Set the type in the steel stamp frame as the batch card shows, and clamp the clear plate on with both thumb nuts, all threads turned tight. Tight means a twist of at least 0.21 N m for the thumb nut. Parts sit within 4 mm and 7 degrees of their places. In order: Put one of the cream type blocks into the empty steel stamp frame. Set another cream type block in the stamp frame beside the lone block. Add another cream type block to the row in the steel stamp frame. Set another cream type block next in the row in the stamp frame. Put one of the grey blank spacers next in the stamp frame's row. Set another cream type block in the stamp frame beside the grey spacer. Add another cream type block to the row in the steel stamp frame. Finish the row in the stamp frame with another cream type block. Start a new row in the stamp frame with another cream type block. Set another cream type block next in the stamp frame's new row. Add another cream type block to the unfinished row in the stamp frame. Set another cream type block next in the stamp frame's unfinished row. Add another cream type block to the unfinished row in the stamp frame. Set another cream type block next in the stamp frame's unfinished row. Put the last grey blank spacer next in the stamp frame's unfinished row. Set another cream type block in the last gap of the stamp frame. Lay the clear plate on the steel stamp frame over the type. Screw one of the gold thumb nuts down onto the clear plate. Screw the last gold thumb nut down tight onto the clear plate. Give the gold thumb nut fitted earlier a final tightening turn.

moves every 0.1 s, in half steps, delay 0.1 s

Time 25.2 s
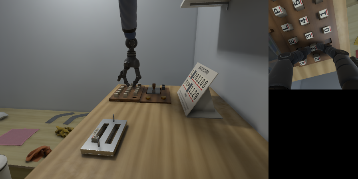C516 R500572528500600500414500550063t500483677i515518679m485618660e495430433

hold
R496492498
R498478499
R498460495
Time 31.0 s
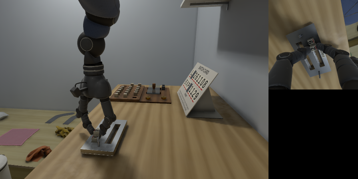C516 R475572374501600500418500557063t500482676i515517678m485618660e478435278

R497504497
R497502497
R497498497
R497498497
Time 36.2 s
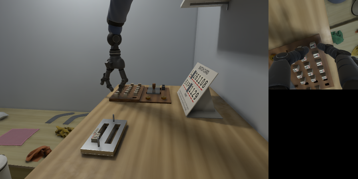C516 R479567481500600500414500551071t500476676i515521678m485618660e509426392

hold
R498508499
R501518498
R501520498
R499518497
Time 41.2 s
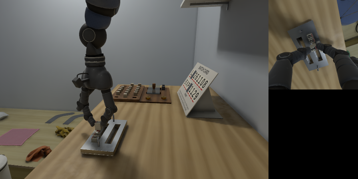C516 R475566377500600500417500556063t500482676i515517678m485618660e481431280

hold
hold
hold
R498498504
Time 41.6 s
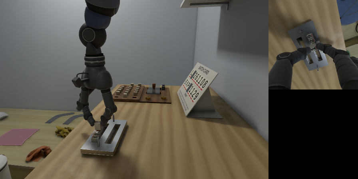C516 R475565377500600500417500556063t500482676i515517678m485618660e481431280

hold
hold
hold
R497500501499502502500
R499506502
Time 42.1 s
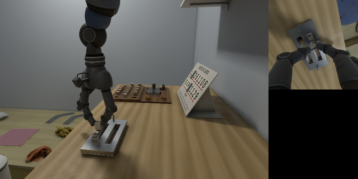C516 R475566378500600500417500556063t500482676i515517678m485618660e481431281

R499508502499502502500
R499510502499500502500
R498510499
R498510499
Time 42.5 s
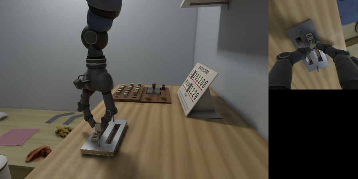C516 R475568378498600500418499557063t500482676i515517678m485618660e482431283

R497508501e499510497
R497508501
R497508497
R498508495
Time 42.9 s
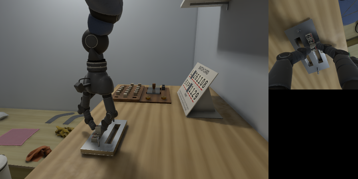C516 R475570378498600500418499557063t500482676i515517678m485618660e483432283

R497508497
R497508497
R498506499
R497506501
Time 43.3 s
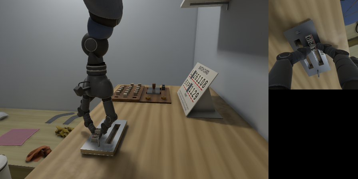C516 R475573377498600500418499557063t500482676i515517678m485618660e483432283

hold
hold
hold
Rt500490500i500504500
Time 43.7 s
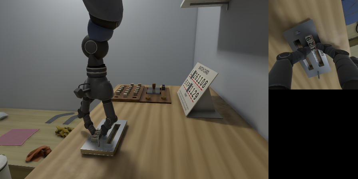C516 R475573377498600500418499557063t500482676i515517678m485618660e483432283

Rt500491499i500505500
Rt500492498i500507500
Rt500496500i500503500
Rt500501501i500499500
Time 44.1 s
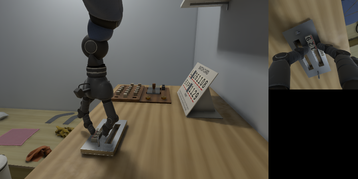C516 R475573377498600500418499557074t500474675i515522678m485618660e483432283

Ri500498500
Rt500503501
hold
hold
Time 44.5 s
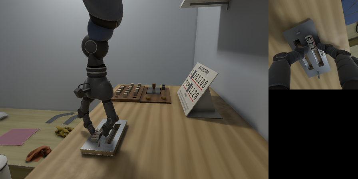C516 R475573377498600500418499557071t500476677i515521678m485618660e483432283

hold
R499474502
R500450511e494492489
R500448543e517498522
R501460578e545506564
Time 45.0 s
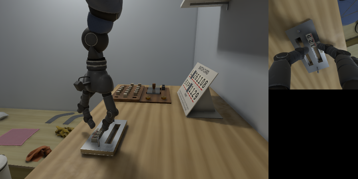C516 R475566381499600500418499557071t500476677i515521678m485618660e483431284

R502476602498498499500e565508595
R504490612e569506612
R504498612500498500500e563500621
R503498609500498500500e557496620
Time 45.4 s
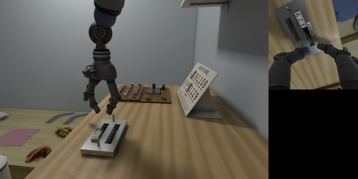C516 R477563403499600500417499556071t500476677i515521678m485618660e497432306

R501496608e549496619
R501496608501498498500
R502496607
R502498607500498500500
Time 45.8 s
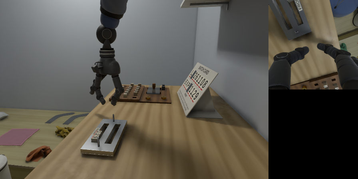C516 R478563426499600499416500555071t500476677i515521678m485618660e507430333

R504496607502498501500
R502496607503496499500
R503496605
R502496607e508488613
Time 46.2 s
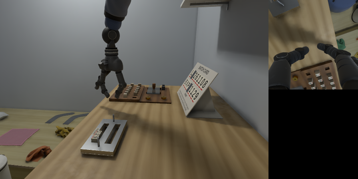C516 R479563449499600500415499553071t500476677i515521678m485618660e511428358

R502496607501498498500e503482616
R501496608
R502496607
R504498603500498500500
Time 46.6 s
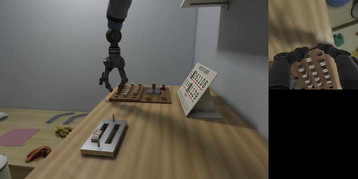C516 R480564472500600499415500552071t500476677i515521678m485618660e511425382

R502498596
R500502580503498499500e488498577
R499510556
R500514532
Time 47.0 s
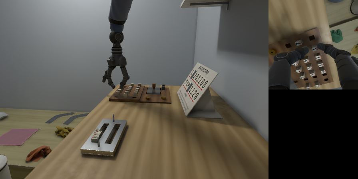C516 R481565490500600500414500551071t500476677i515521678m485618660e508424399

R498512510
R499502502
hold
hold
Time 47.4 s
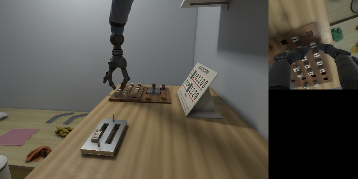C516 R481567491500600500414500551071t500476677i515521678m485618660e507425401

hold
hold
R497496497
R498496495
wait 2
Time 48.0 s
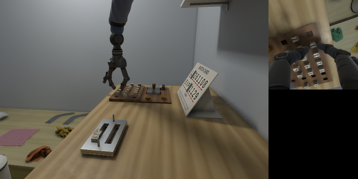C516 R481567491500600500414500551071t500476677i515521678m485618660e508425401

hold
R497508497
R497518497
R499522497
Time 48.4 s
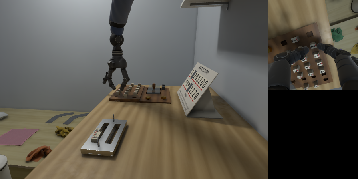C516 R481569491500600500414500551071t500476677i515521678m485618660e507426401

R498518499
R496512498
R496506498
R498502499
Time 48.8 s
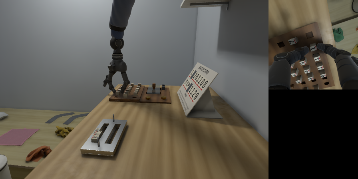C516 R481572491500600500414500551071t500476677i515521678m485618660e507427402

hold
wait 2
Rt500506500i500496500
hold
hold
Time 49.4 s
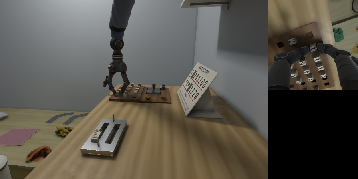C516 R481573491500600500414500551068t500478677i515519678m485618660e507428403

hold
Rt500503500i500497500
Rt500504499i500495499
Rt500505499i500494499
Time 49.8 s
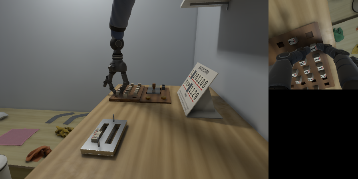C516 R481573491500600500414500551064t500481677i515518679m485618660e507427403

Rt500506498i500493498
Rt500506497i500493497
Ri500492496
hold
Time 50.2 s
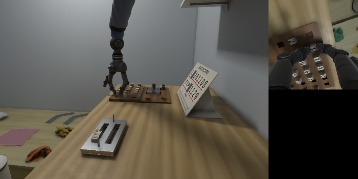C516 R481573491500600500414500551063t500483677i515518679m485618660e507428403

hold
R497478497
R498458495
R498442480
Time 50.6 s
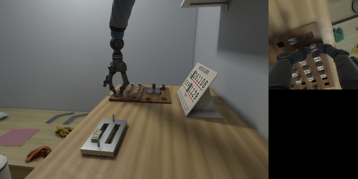C516 R481570491500600501414500551063t500483676i515518678m485618660e508426400

R496438457
R494454424
R493478400498502499500e515496411
R494494387e513502404
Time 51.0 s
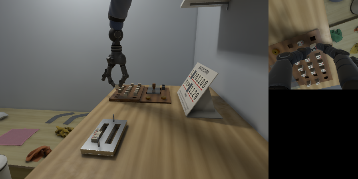C516 R480560479500600501414500551063t500483676i515518678m485618660e511425384

R494498387e507510397
R494500387499502502500e504516389
R493498385
R493498385498502499500
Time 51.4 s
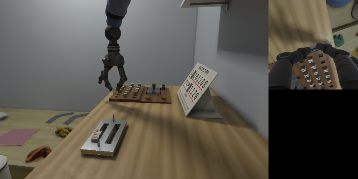C516 R479560456500600501415500552063t500483676i515518678m485618660e511427360

R492496387498502499500
R493496389500504500500
R493498389e473520375
R494498387e467522374
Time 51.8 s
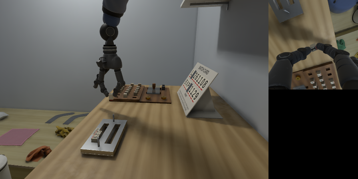C516 R478560432500600501416500554063t500483676i515518678m485618660e507430334

R493498389498502499500e462520375
R494498387e455514376
R493496389e448510373
R494498387499502502500e439504374
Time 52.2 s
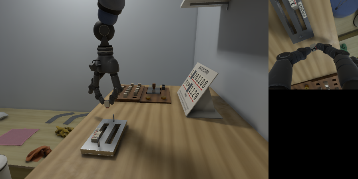C516 R477560408501600500416500555063t500483676i515517678m485618660e498433308

R493498389e433502378
R493502400500502500500e434500396
R494508418498502499500e447498418
R497520449e469504455
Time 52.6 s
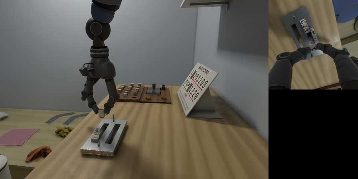C516 R476561386500600501417500556063t500483676i515517678m485618660e484433285

R498528478e491504485
R500520496
hold
R497498501
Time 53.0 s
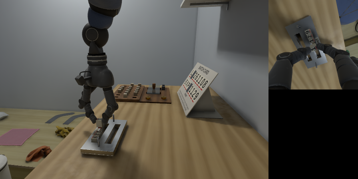C516 R476565381500600500417500556063t500483676i515517678m485618660e483434284

hold
hold
hold
R499498502
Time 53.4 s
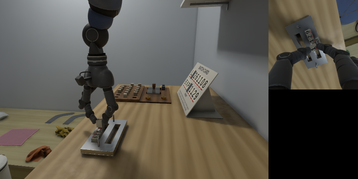C516 R476565381500600500417500556063t500483676i515517678m485618660e483434284

R498498504
R498498504
hold
hold
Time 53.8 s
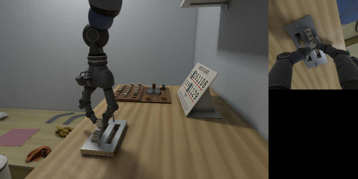C516 R476566382500600500417500556063t500483676i515517678m485618660e483434284

hold
R498500499502502501500
R500504500503504503500
R501508498502504505500
R498510499
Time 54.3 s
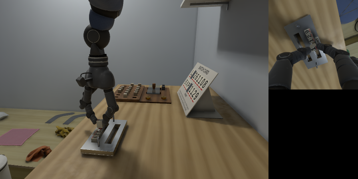C516 R476567382498600501418498558063t500483676i515517678m485618660e483434283

R498510499501500503500
R499508502
R500508500
R498508499
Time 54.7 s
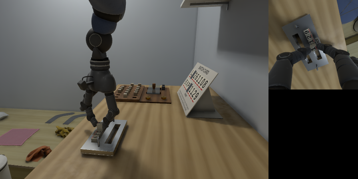C516 R476569381496600501419496558063t500483676i515517678m485618660e483435283

R496508498e499506497
R496508498e497512501
R497508497
R497508497
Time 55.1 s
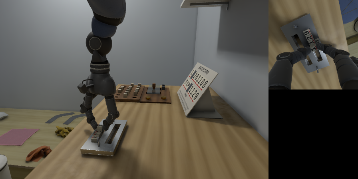C516 R476572381496600501418496558063t500483676i515517678m485618660e483436283

R497508497
R497506501
R499504502
hold
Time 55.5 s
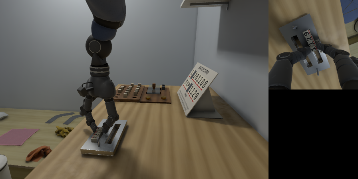C516 R476573381496600501418496558063t500483676i515517678m485618660e483436284

hold
hold
Rt500491500i500503500
Rt500490499i500505500
Ri500507500
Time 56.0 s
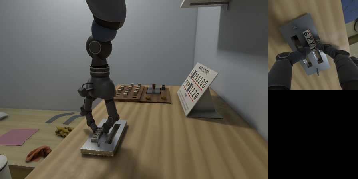C516 R476574381496600501418496558069t500477676i515519678m485618660e483436284

Rt500495500i500504500
Rt500501501i500499500
hold
R497498501t500503501
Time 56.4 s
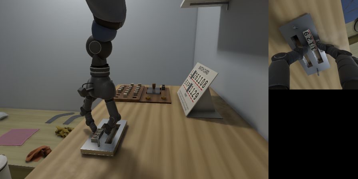C516 R476574381496600501418496558073t500474676i515522678m485618660e483436284

hold
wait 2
R499472502
R501448507e493492491
R514440534e510494513
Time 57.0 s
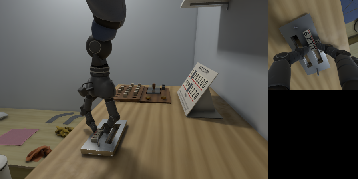C516 R476570381496600501418496558071t500476677i515520678m485618660e482435283

R531448562499498497500e534498548
R546466588498496499500e555498578
R551488598498494499500e560502596
R551498603e559500604
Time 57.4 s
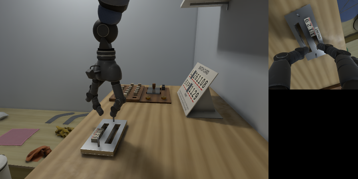C516 R484562394497600501417497556071t500476677i515520678m485618660e492435296

R548498599499496497500e554494602
R549496598501496498500e547488601
R550496596501496498500e541492601
R550496596501496498500
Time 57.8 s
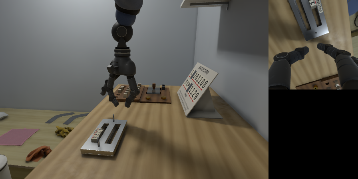C516 R495562415497600500416497554071t500476677i515520678m485618660e502433318

R549496598501494498500
R550496596
R550496596501496498500
R550496596501496498500
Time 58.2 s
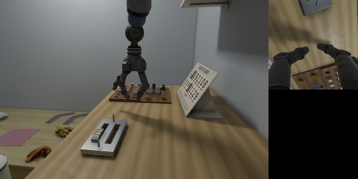C516 R506562436497600500414498551071t500476677i515520678m485618660e509429341

R550496596501496498500
R550496596502496496500
R550496596502494496500
R550496596
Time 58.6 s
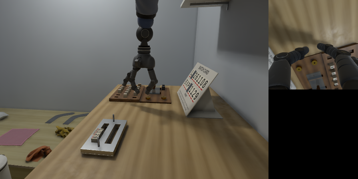C516 R517562457498600500412498548071t500476677i515520678m485618660e511427362

R550496596501496498500e500484612
R548496595501496498500e496482617
R550492596502496496500
R550496594502496496500
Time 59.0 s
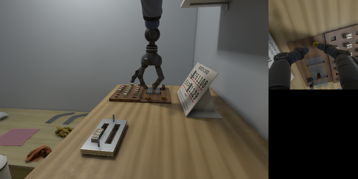C516 R529562478498600500411498545071t500476677i515520678m485618660e510424385

R550496594501494498500
R549496598501494498500
R547496597e465510628
R550494596502496496500e460524626
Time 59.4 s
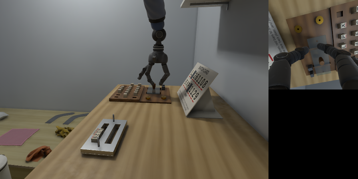C516 R540562498498600500409499542071t500476677i515520678m485618660e505425410

R549494593502496496500e453542626
R543506580500496496500
R535514568
R521522543
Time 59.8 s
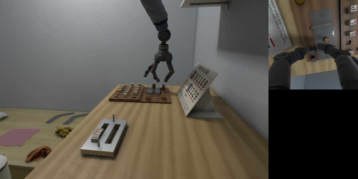C516 R550563517499600499408499539071t500476677i515520678m485618660e495432434

R508526516
R501518498
R498504495
hold
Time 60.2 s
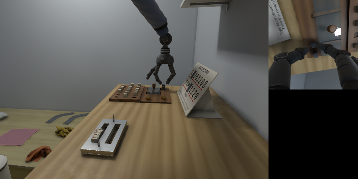C516 R553568522500600500408500539071t500476677i515520678m485618660e492436438

hold
hold
hold
R496496494
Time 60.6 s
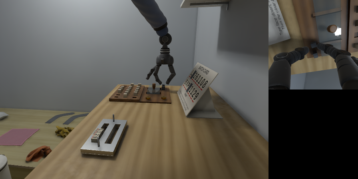C516 R553568522500600500408500539071t500476677i515520678m485618660e492436438

R495494491
hold
hold
hold
